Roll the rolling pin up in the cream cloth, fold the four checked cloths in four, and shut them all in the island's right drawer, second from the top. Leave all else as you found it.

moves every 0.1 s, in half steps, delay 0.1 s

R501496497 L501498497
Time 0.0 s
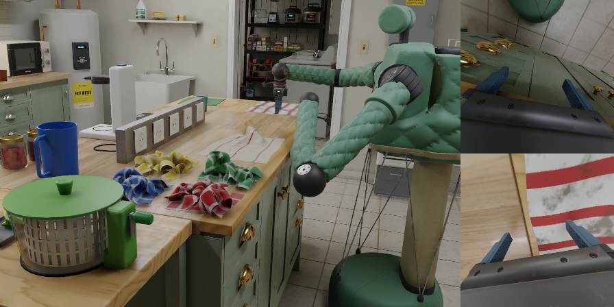C516 R568621861500600500523500597110e668582935 L587641739500600500477500403110e572635625

E510496
E534484
E567469
E601453
E624442
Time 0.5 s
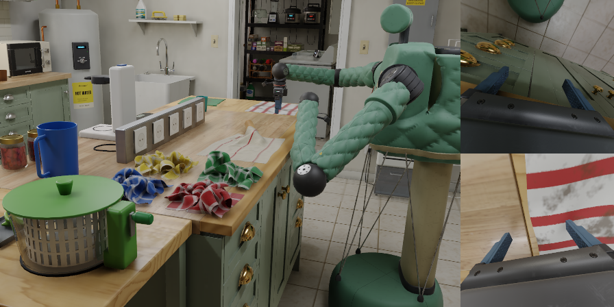C516 R568621861500600500523500597110e668582935 L586641739500600500477500403110e572635625

E633438
E624442
E601453
R502498498 E567469
L502498498
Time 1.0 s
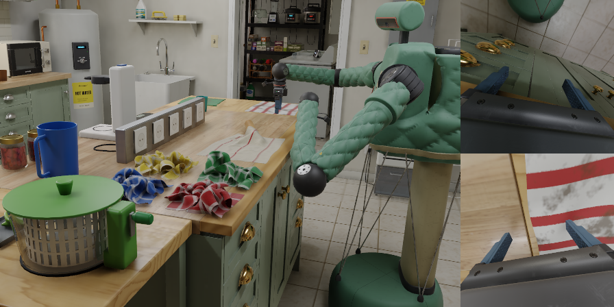C516 R568621861500600500523500597110e668582935 L586641739500600500477500403110e572635625

hold
hold
hold
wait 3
R503492499 L501494498
R503484499e492492497 L501486498e500488500
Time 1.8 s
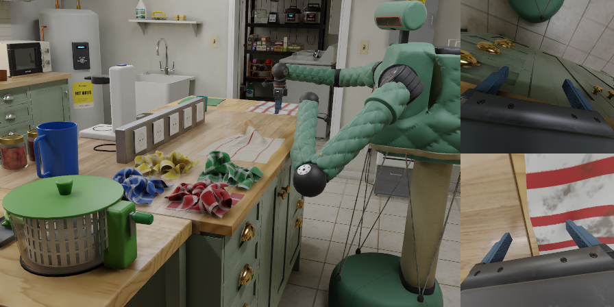C516 R568621861500600500523500597110e668582935 L587641739500600500477500403110e572635625

R501474498e492480497 L503476499e500476500
R501464496e492470497 L503466499e503466499
R503458497e492464497 L503458499e500460500
R503450497e492460497 L501450498e497456501
R501442498e490458499 L501442498e494452504
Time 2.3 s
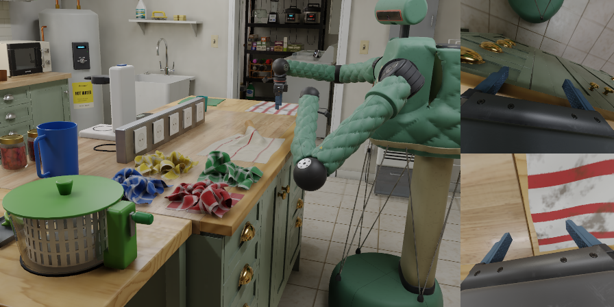C516 R568614861500600500523500597110e668575935 L587634739500600500477500403110e572629625

R501442498e491458497 L501444498e495452503
R501448498e491458497 L503450499e497454501
R503454497e492462497 L503456497e501458498
R501454496e492462497 L501456496e500458500
R501452498e492462497 L501454498e500456500
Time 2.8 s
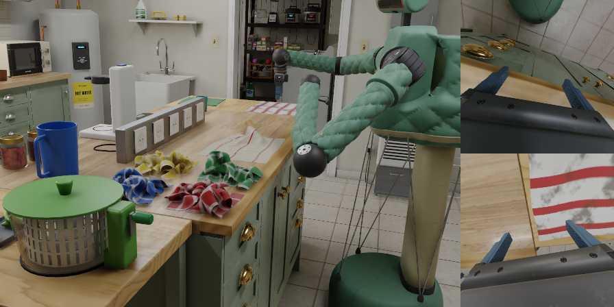C516 R568601861500600500523500597110e668563935 L587621739500600500477500403110e571616626

R501452498e492460497 L501452498e499454502
R503456499e492460497 L503456499e500456500
R503452497e492460497 L503454499e500456500
R503452497e491460497 L503454497e500454500
R501452496e491460497 L501452496e500456500
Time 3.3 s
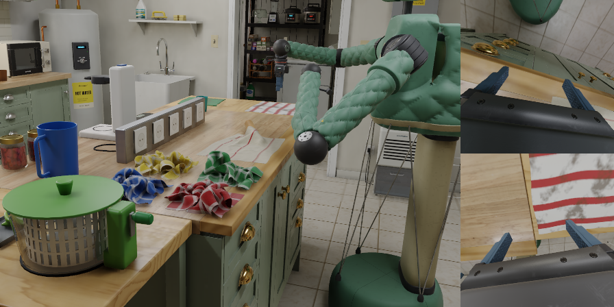C516 R568589861500600500523500597110e668551935 L587609739500600500477500403110e571605626

R501452498e491460497 L501454498e500456500
R501452498e491460497 L501454498e500456500
R501452498e492460497 L503454499e500454500
R503452497e492460497 L503452497e498454499
R503452497e492460497 L503454497e498456499
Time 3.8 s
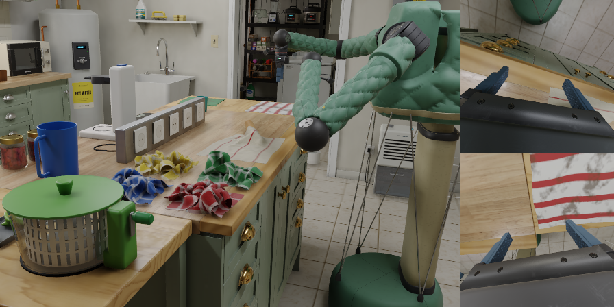C516 R568576861500600500523500597110e668537935 L587596739500600500477500403110e571591626

R503454497e491462497 L501456498e500458500
R501454498e491462497 L501456498e500458500
R501452498e491460497 L501454498e500454500
R501458496e492462497 L503460497e501456498
R503466497e492464497 L503466497e504460495
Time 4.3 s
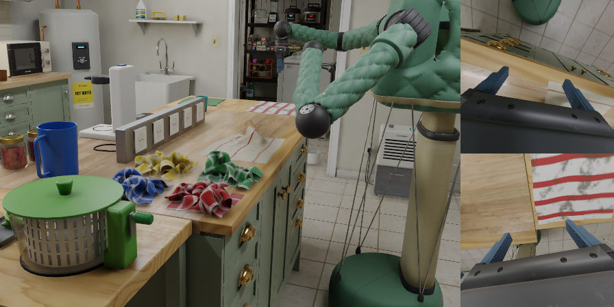C516 R568566861500600500523500597110e668528935 L587586739500600500477500403110e571581626

R503476497e492476497 L501476496e505472497
R503484497 L501486498e503484499
hold
R501496498
hold
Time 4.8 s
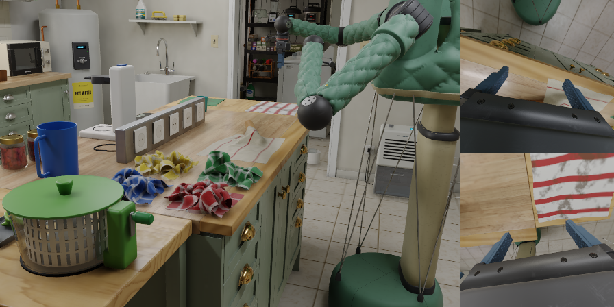C516 R568561861500600500523500597110e668521935 L587581739500600500477500403110e572575625

hold
hold
L503496497 B500502500
B500509499
B500518497
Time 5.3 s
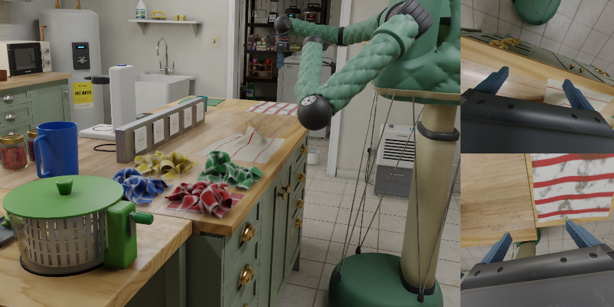C516 R568561861500600500523500597110e668521935 L587581739500600500477500403110e572575624

B500527495
B500535495
B500543494
B500549492
B501555491
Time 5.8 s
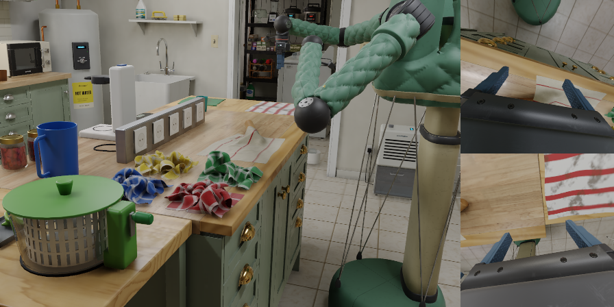C516 R566561845500600500525500597110e667522920 L582581723500600500475500403110e567575610

B501560491
B501563491
B500565491
B500567490
B501566490
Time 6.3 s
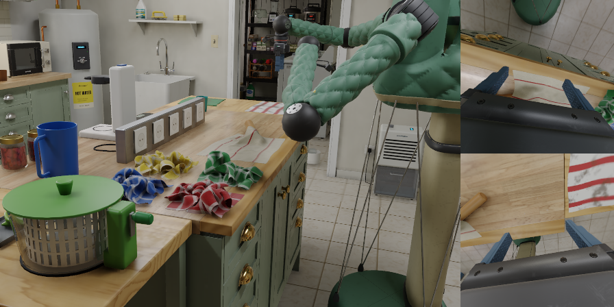C516 R561561819500600500528500596110e666521891 L574581696500600500472500404110e555575585

B501565490
B500562491
B500558491
B500550493
B500544494
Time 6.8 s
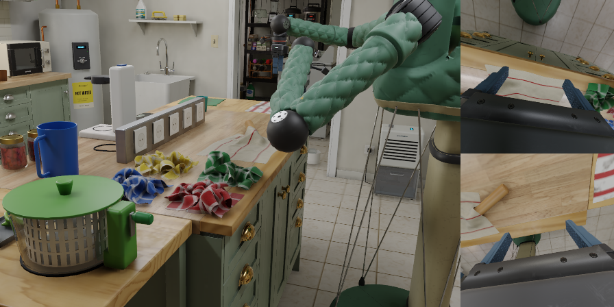C516 R556561791500600500531500595110e664521860 L564581669500600500469500405110e541575559

B500537495
B501531495
B501521496
B500511498
hold
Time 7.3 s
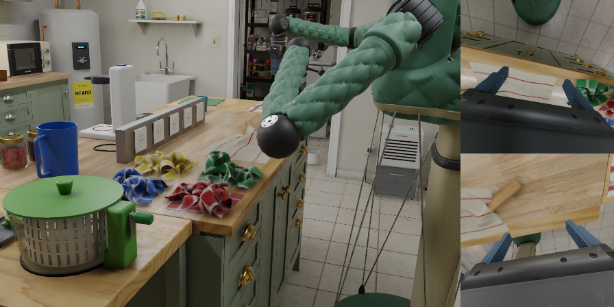C516 R553561778500600500533500594110e661521842 L559581655500600500467500406110e533575544

hold
hold
hold
hold
hold
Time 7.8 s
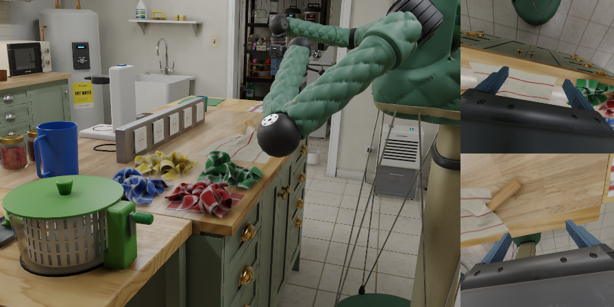C516 R554561779500600500533500594110e661521842 L559581656500600500467500406110e533575543

hold
hold
hold
E498501
E483511
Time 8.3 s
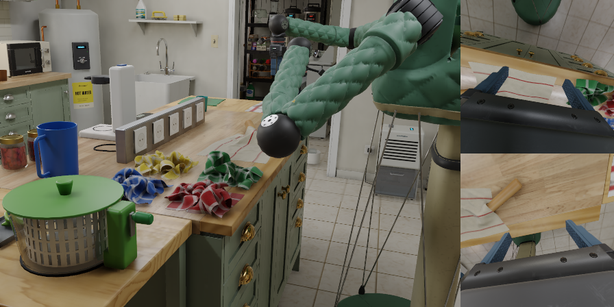C516 R553561779500600500533500594110e661521842 L559581655500600500467500406110e533575543

L501498496 E455529
E423549
E401563
E397566
E415554
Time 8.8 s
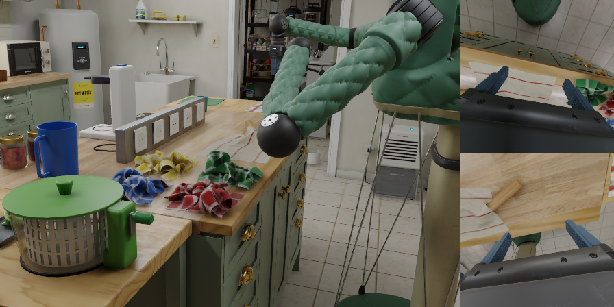C516 R553561778500600500533500594110e661521842 L559581655500600500467500406110e533575543

E447534
hold
hold
hold
hold
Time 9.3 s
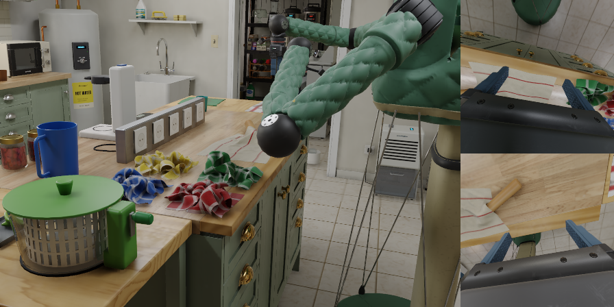C516 R553561778500600500533500594110e661521842 L559581655500600500467500406110e533575543

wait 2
R494508489500486500497 L495506498500510500496e488476489
R487520481500472500500 L489514500500522500491e476452479
R484528478500466500496 L485518499500528500500e471438476
R484528478500466500495 L485516499500528500493e472442480
R485526480501468502500 L487516498500526500500e474444480
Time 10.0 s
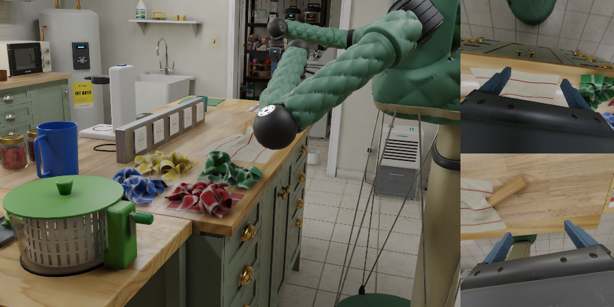C516 R551566776500600500515500599102e657524841 L557584656500600499453500412097e528564539

R485526480501468502497 L487516498502526499496e479446482
R486526479500466500500 L487516498502526499500e489464487
R486526477500466500497 L487516498500528500495e495484493
R485524480500468500500 L487516500500526500500e499494496
R485526480500468500497 L485518501500526500496
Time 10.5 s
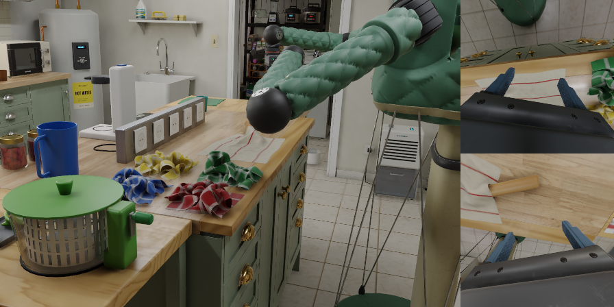C516 R547573771500600500487500599096e652528840 L553588656500600500435500424088e525557536

R485526480500468500500 L485516499500526500500
R485526480501466502497 L487516498500526500496
R485526480501466502500 L487518500503526501500
R486526479500466500500 L487518500503528501495
R485526480500468500500 L487516498500526500500
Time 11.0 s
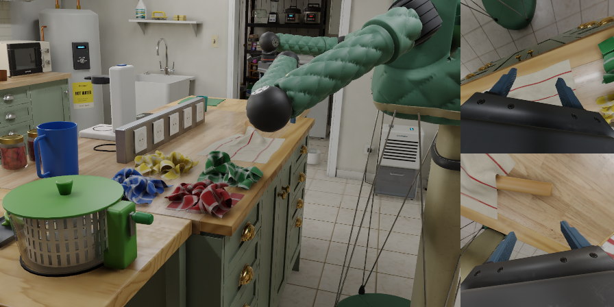C516 R542581766500600500455500589090e645533837 L548594657500600500417500444075e525555534

R485526480501468502495 L487516500500526500496
R485526480501468502500 L487516500500526500500
R485526480500468500497 L487516498500526500495
R485526480502468499500 L485516499500526500500
R486526479500466500497 L485518501501528502496
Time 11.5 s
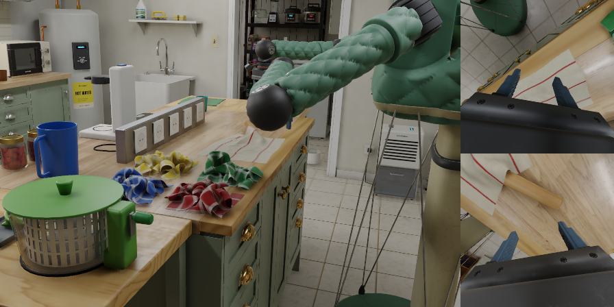C516 R537588762500600500433500574082e641536835 L545599657500600500407500463066e525554533

R486524479500466500500 L485516501501526502500
R485526480500468500497 L487516500500526500496
R485528480501468502500e466508487 L487516498500526500500
R485526482501468502500e470510487 L487516498500526500495
R485524480500466500500e469516485 L487516500500526500500
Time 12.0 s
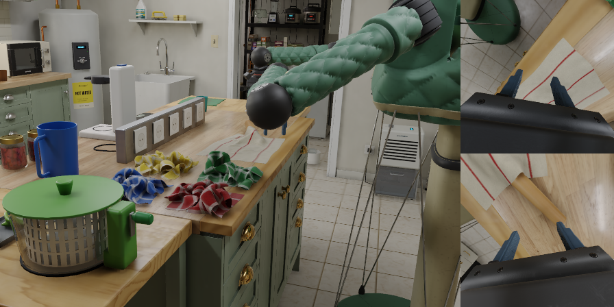C516 R533596757500600500414500551076e635539833 L541604658500600500401500487058e525553533

R485526480500466500495e469518483 L487516500500526500496
R485526482500468500500e469514485 L485518501502526499500
R485526482500468500497 L485518501502528499495
R485526480501468502500 L487516500500528500500
R485526480501468502497 L487516500501526502496
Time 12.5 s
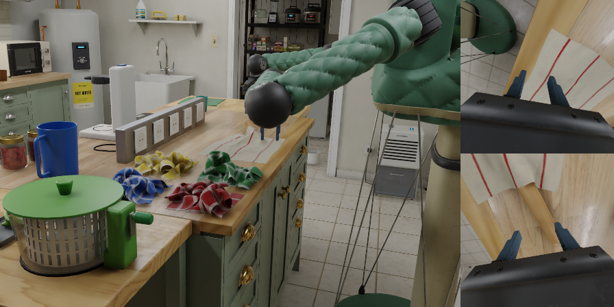C516 R528605752500600500402500519068e627542829 L536609658501600500401501515044e524552533

R487526481500466500500 L485516501501526502500
R488524483500468500500 L487516500500524500500e494492506
R492514490500482500500 L494508500500514500500
R498504494 L499502498500506500500
hold
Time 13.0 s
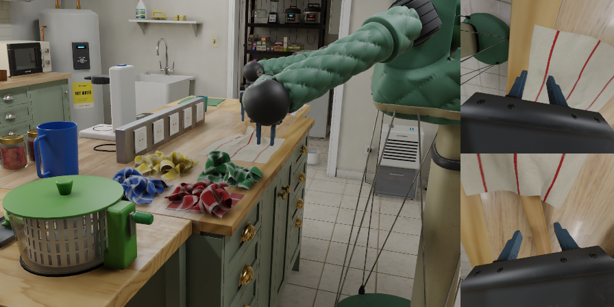C516 R525611749500600500400500496065e624544827 L533613658500600500405500533040e524551533

hold
L502496499
hold
R501496497 L502496499
R503494497
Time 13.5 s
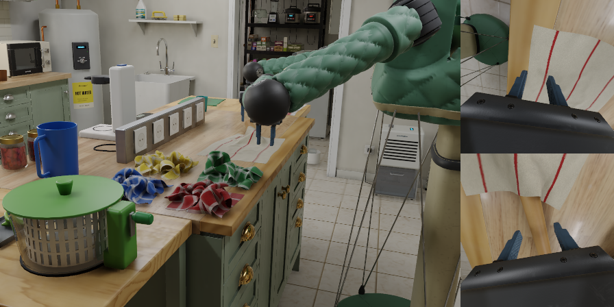C516 R525611749500600500400500496065e623544827 L533613658500600500406500533040e524551533

hold
L501496497
hold
hold
R502514499 L504510499
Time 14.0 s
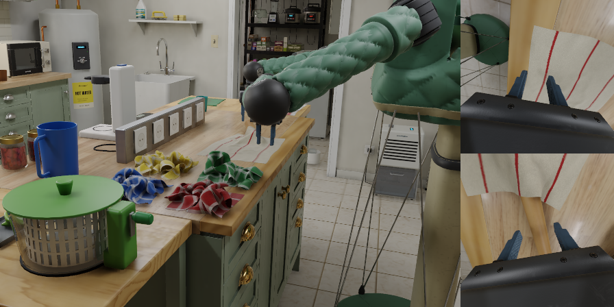C516 R525610748500600500400500496065e623544827 L533613658500600500406500533040e524550533

R502530499 L502524499
R501538497 L502532499
R502538499 L502530499
R502536499 L502530499
R502534499 L502528499
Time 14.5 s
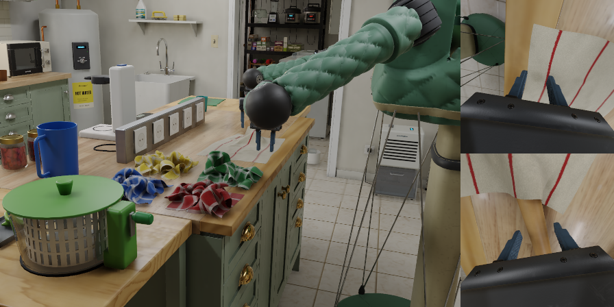C516 R525619748501600500400501496065e624547825 L533620658500600500406500533040e525553533

R502520499 L504516499
L502504499
hold
hold
R502496499501500502492 L502498499
R502496499501500502483 L502502499
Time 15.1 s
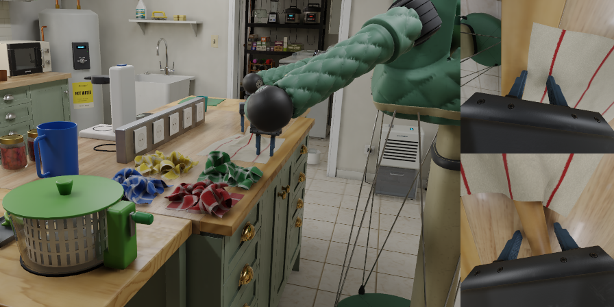C516 R525623748500600500400500496065e624549825 L533623658500600500406500533040e526555533

L502504499
L502502499
L502500499
R501498497500500500492
hold
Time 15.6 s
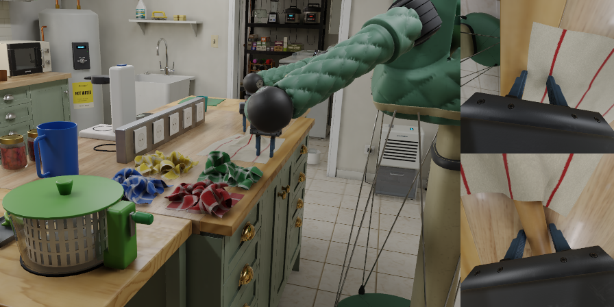C516 R525623748500600500400500496048e624549825 L533624658500600500406500533040e526555533

R502498499500500500492 L502500499
hold
R502496499500500500490
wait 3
R499492504
R497490510
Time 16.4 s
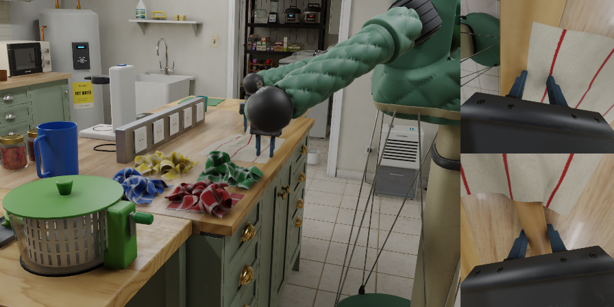C516 R525623748500600500400500496039e624549825 L533624658500600500406500533040e526555533

R493490515500504500500
R491494518500510500500
R489494523500514500500
R488494527500516500500
R485494531500514500500
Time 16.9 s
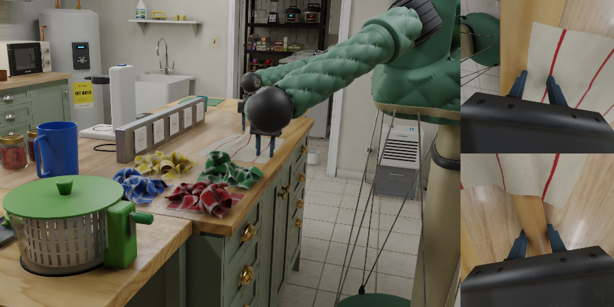C516 R522622753500600500400500503039e625548826 L533624658500600500406500533040e526555533

R485496531500514500500
R485496531500514500500
R486496532500514500500e491496499
R485496531501512502500e491496499
R485494529501510502500e490498497
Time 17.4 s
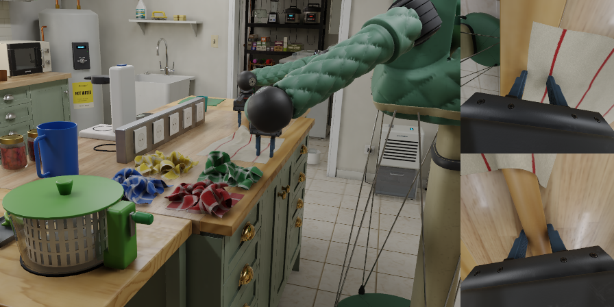C516 R518622762500600500401500516039e625547826 L533624658500600500406500533040e526556533

R485496529500510500500
R483496529500510500500
R483496529500510500500
R483496531500508500500
R485496531500508500500
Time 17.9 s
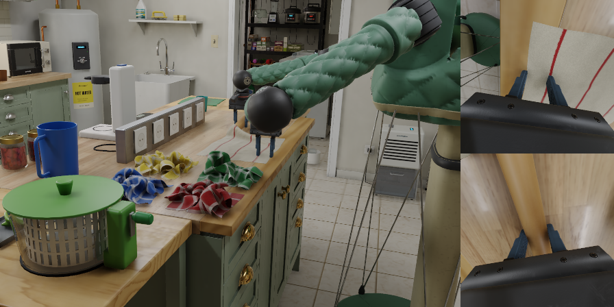C516 R514622770500600500403500524039e625547826 L533624658500600500406500533040e526556533

R489496529501510502500
R493494528501510502500
R498494530500510500500
R502494529
R503494527
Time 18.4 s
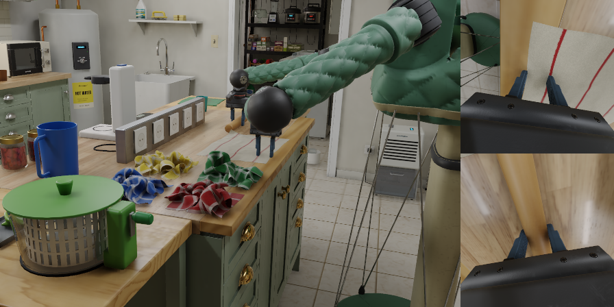C516 R511622778500600500405500533039e626546827 L533624658500600500406500533040e526556533

R505494528
R506494530
R508492529
R507492527
R507490527
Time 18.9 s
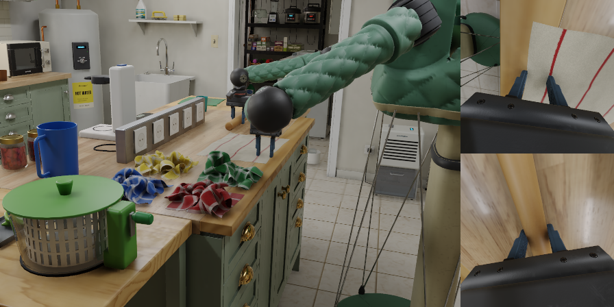C516 R511622786500600500406500533039e629545829 L533624658500600500406500533040e526556533

R508490529
R511490530
R511490530e501490504
R511488530
R510488528
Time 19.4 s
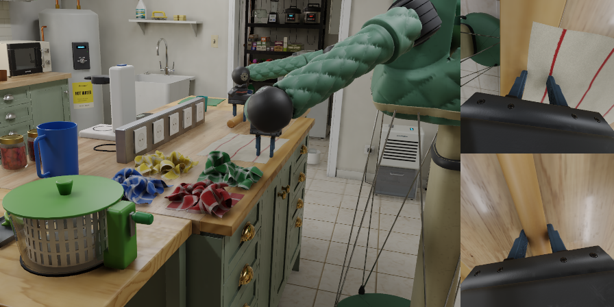C516 R514620794500600500406500533039e633542831 L533624658500600500406500533040e526556533

R508490516
R504494505
hold
hold
hold
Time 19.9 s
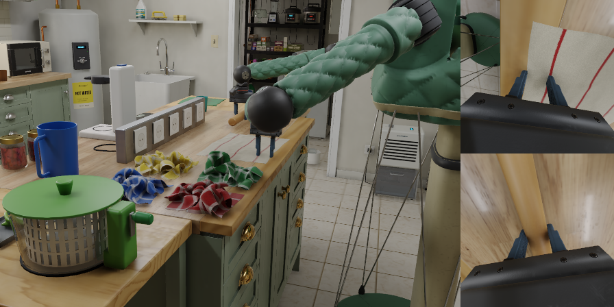C516 R515619798500600500406500533039e635541832 L533624658500600500406500533040e526555533

hold
R501494496
hold
hold
R501494497
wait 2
R496486459
R492478422
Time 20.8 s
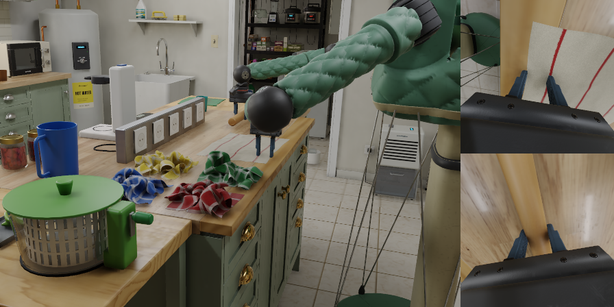C516 R514619796500600500406500533039e634541832 L533624658500600500406500533040e526555533

R490474404
R492474403
R493478403e450512477
R497482408e452512477
R497486408e453516474
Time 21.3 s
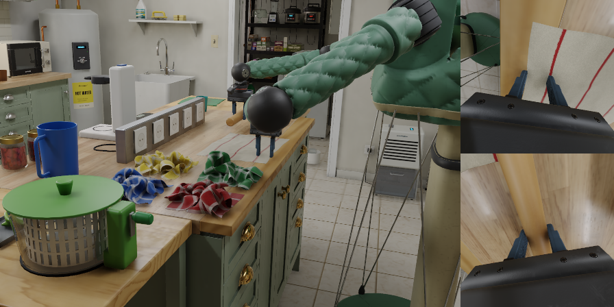C516 R512614771500600500406500533039e625544828 L533624658500600500406500533040e526556533

R499488405498502501500e451520470
R500494404e451522468
R505496401
R508498396
R511498392
